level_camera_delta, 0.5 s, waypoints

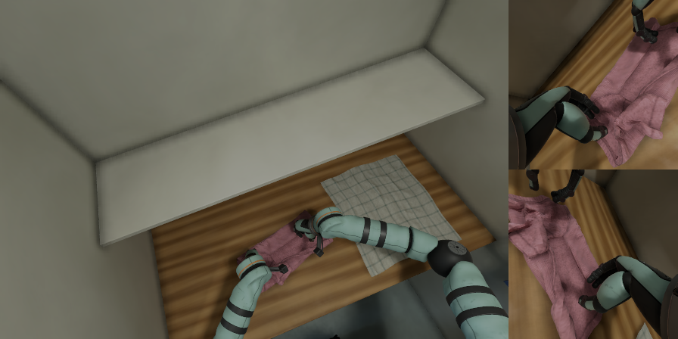R 75 940 289, 15 98 -14, -79 20 58, 25, tips 13 21 104, 18 58 105, 3 58 105. L -88 924 188, 10 97 -22, 37 -24 -90, 24, tips 13 -21 104, 18 -57 105, 3 -58 105. Base. Camera 1003, -9 85 52, 99 11 0

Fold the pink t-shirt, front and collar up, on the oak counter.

R561479549517451541499t500500500i500500500m500500500 L483474453531534507499t500501500i500500500m500499500
